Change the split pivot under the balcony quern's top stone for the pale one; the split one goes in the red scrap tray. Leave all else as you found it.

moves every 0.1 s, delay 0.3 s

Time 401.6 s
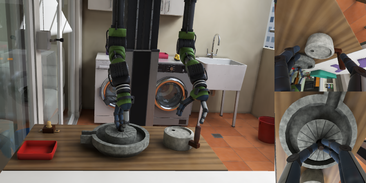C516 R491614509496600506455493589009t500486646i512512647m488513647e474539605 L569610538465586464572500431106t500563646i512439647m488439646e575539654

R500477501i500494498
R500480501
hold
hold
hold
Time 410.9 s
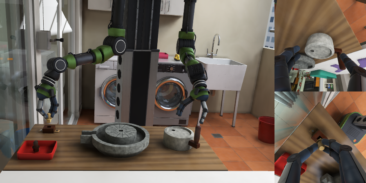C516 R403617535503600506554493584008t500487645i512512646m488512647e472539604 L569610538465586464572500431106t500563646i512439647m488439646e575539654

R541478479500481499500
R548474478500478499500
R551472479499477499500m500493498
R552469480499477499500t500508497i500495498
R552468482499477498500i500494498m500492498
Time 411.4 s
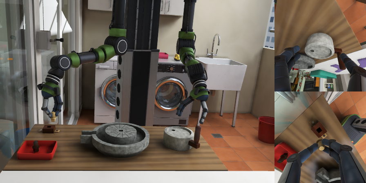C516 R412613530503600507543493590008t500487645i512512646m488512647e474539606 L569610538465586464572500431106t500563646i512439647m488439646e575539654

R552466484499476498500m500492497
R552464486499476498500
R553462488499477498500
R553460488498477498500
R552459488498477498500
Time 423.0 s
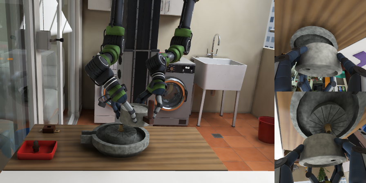C516 R496600504536588531437499577087t500449645i512544647m488562645e472537586 L516601521463588470563500423085t500552645i512458647m488442646e563536628

R496499509
L484487492497500503500
L488487493t500482500i500506500m500523501
hold
R509498510
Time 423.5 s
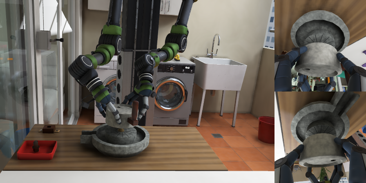C516 R481601501537588530439498580087t500449645i512544647m488562645e469536582 L501602517462588472560501420085t500552645i512458647m488442646e556532620

hold
R508502511 L488491493
R508507512 L488495495
R509511513 L488498495
R509513512 L489500494
R509513511 L489500493
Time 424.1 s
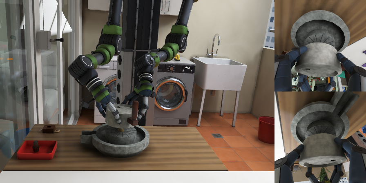C516 R480602501537588530439498580087t500449645i512544647m488562645e468536582 L501602517462588472560501420085t500552645i512458647m488442646e555532620

R509514510 L489500492
R509514510 L488500492
R509513510 L488500492
R509512511 L488500493
R509511511 L488499493
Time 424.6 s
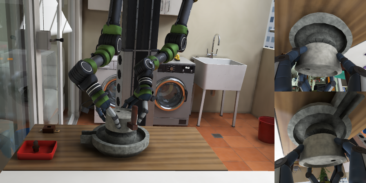C516 R480607502537588530440498580087t500449645i512544647m488562645e468536581 L501607518462588472560501420085t500552645i512458647m488442646e555531619

R509508511 L489496493
R509506511
hold
hold
R506503509t500519499i500490499m500476501 L490496494t500486500i500505500m500517501
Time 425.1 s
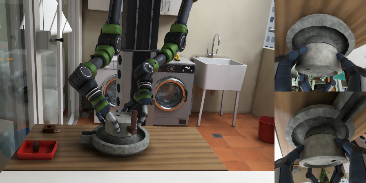C516 R480611501537588530439498580087t500449645i512544647m488562645e468535579 L501611518462588472561501420085t500552645i512458647m488442646e554530617

R504501508t500506500i500497500m500492501 L493499496t500495500i500502500m500506501
R501500506t500499500i500501500m500501500 L495499498t500501500i500499500m500499500
R499500504t500499500i500503500m500503500 L499499500t500502500i500498500m500498500
R497500501t500498500i500504500m500504500 L501498503t500503500i500496500m500497500
R494498499t500498500i500505500m500505500 L504497504t500504500i500495500m500496500
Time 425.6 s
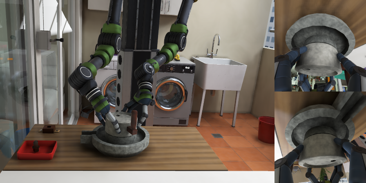C516 R480611501538587531439498580088t500447645i512544647m488562645e467535578 L501612518461587471560501420086t500552645i512458647m488441645e554530616

R493491498t500492501i500514500m500505501 L506489506t500509501i500482500m500492501
R493480497m500500501 L508479507t500509500i500485500m500496501
R492466496t500496501m500496502 L510465510t500504500m500502501
R489456497m500493501 L511454514m500507501
R482450501t500501500m500494501 L511450523t500498500i500499500
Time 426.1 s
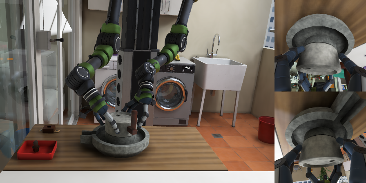C516 R478611501539587532440498580103t500440645i512554647m488569645e467535577 L502610518460586470561500420103t500560645i512446647m488434646e555531619

R476450506 L510451531
R471452510m500498500 L509455538
R470456513 L508459540
R474464512m500499500 L507466536
R480474510 L506474528
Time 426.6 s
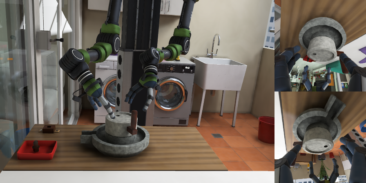C516 R473595500539587531440498580105t500438646i512559647m488562647e466535579 L506594525460586470561500421105t500562645i512440647m488439647e562536630

R489484506 L504485517
hold
hold
R500499501 L500499501
hold
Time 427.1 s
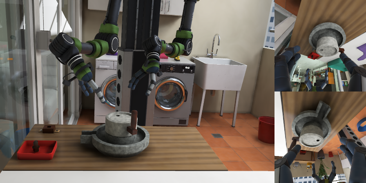C516 R462581504539587531440498580104t500439646i512559647m488560647e463535580 L508580538460586469561500420105t500561645i512440647m488439647e568539641

hold
hold
R501499502
R502499502
hold
hold
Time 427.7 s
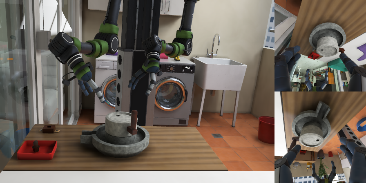C516 R462580504539587532440498580104t500439646i512559647m488560647e463535580 L508580538460586470561500420105t500561645i512440647m488439647e568539641

hold
hold
hold
hold
hold
